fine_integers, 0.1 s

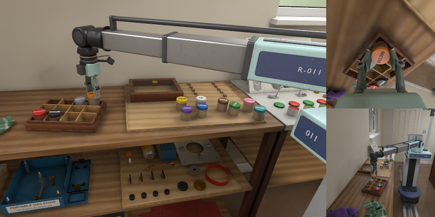R 708 -584 93, 0 0 -100, -51 86 0, 45. Base. Camera 641 278 487, -23 -84 -49, -97 24 4
70783,-58359,9269,8393,-30268,-70,4501,0,0,0

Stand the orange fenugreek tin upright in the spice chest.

70783,-58359,6569,8394,-30275,-43,3518,0,0,0
